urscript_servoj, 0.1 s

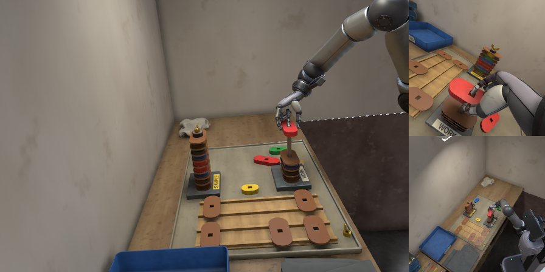R joints 152 6 -81 126 88 -61 -83, 286 -460 202, 29 29 -91, 71 -71 1, 24, tips 12 14 104, 12 64 105, 5 38 53, -8 36 47. Torso joints 735. Base. Camera 1143 164 622, -59 -72 -38, -74 66 -11
servoj([2.6504, 0.0981, -1.4127, 2.2015, 1.5384, -1.0695, -1.4515])
rq_move(180)
set_thumb([0.012, 0.014, 0.104])
set_index([0.012, 0.064, 0.105])
set_middle([0.005, 0.038, 0.053])
set_ring([-0.008, 0.036, 0.047])
set_torso([0.735])
set_base([0.000, 0.000, 0.0000])

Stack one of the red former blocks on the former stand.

servoj([2.6097, 0.2293, -1.3267, 2.2283, 1.6931, -1.0195, -1.6431])
rq_move(226)
set_thumb([0.014, 0.026, 0.102])
set_index([0.014, 0.052, 0.103])
set_middle([0.005, 0.037, 0.053])
set_ring([-0.008, 0.035, 0.047])
